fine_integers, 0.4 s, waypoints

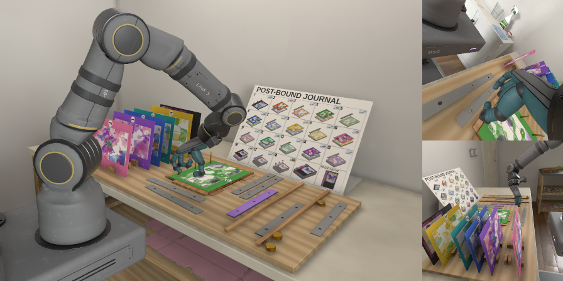R 359 -43 905, 0 0 -100, -24 97 0, 20, tips 14 17 90, 14 62 91, 5 37 62. Base. Camera -280 -631 1254, 75 60 -28, 64 -77 5
35867,-4332,90477,-3870,31140,9,2033,1360,1656,9021,1368,6236,9119,513,3662,6206,0,0,0

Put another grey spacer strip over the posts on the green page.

34224,-3486,90012,-11790,29148,20,2048,1363,1634,9021,1368,6251,9124,514,3664,6218,2,0,1
